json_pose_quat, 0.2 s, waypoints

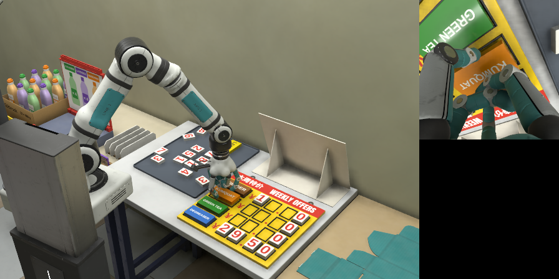R 417 -304 41, -1 -1 -100, 99 -15 0, 54, tips 0 -32 148, -14 4 118, 21 29 147, -22 28 147, 20 7 91. Base. Camera -870 -1069 1173, 72 45 -52, 51 -86 -4
{"arm": {"position": [0.417, -0.304, 0.041], "rotation": [0.003, 0.758, 0.652, -0.006], "gripper": 0.054, "thumb": [0.000, -0.032, 0.148], "index": [-0.014, 0.004, 0.118], "middle": [0.021, 0.029, 0.147], "ring": [-0.022, 0.028, 0.147], "little": [0.020, 0.007, 0.091]}, "base": [0.000, 0.000, 0.000]}

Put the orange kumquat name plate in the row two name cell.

{"arm": {"position": [0.417, -0.303, 0.034], "rotation": [0.004, 0.757, 0.653, -0.009], "gripper": 0.039, "thumb": [0.000, -0.021, 0.144], "index": [-0.017, 0.006, 0.113], "middle": [0.015, 0.018, 0.143], "ring": [-0.018, 0.021, 0.145], "little": [0.020, 0.007, 0.093]}, "base": [0.000, -0.001, 0.000]}
